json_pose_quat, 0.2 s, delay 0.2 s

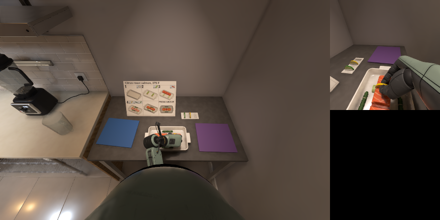R 525 -66 936, 58 -5 -81, -15 -99 -4, 0, tips 19 43 149, 22 67 151, 8 54 76, -14 51 67. Base. Head 0 50. Camera 107 0 1724, 64 0 -77, 0 -100 0
{"arm": {"position": [0.525, -0.066, 0.936], "rotation": [0.004, 0.949, -0.077, 0.306], "gripper": 0.000, "thumb": [0.019, 0.043, 0.149], "index": [0.022, 0.067, 0.151], "middle": [0.008, 0.054, 0.076], "ring": [-0.014, 0.051, 0.067]}, "base": [0.000, 0.000, 0.000], "head": [0.001, 0.874]}

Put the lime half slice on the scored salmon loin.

{"arm": {"gripper": 0.010, "thumb": [0.020, 0.034, 0.149], "index": [0.021, 0.076, 0.150], "middle": [0.008, 0.052, 0.081], "ring": [-0.014, 0.048, 0.074]}, "head": [0.004, 0.874]}
